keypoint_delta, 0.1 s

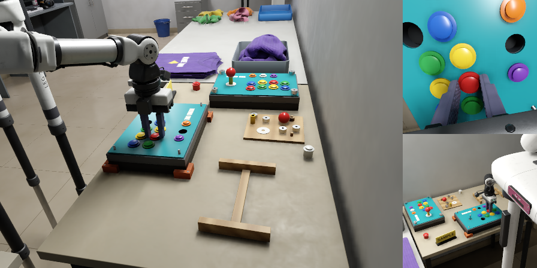R -153 411 687, 0 100 -1, 98 0 -21, 28. Base. Camera 480, -4 52 85, 100 7 0

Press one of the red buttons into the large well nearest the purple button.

R501484502 B500500500
